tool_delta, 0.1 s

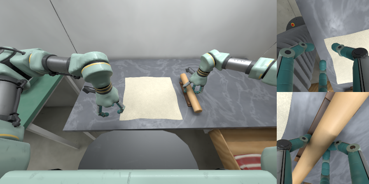R 356 508 431, 0 100 0, 100 0 -1, 30, tips 0 -36 147, 8 14 140, -8 14 140. L -123 411 233, 0 100 0, -25 0 97, 46, tips 0 31 147, 27 -15 146, -27 -16 146. Base. Head 0 50. Camera 1398, 0 77 64, 100 0 0

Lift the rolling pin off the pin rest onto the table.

R500500499500500500485t500531488i495481494m505481494 L500500500500500500501t500500500i500500500m500500500 B500500500
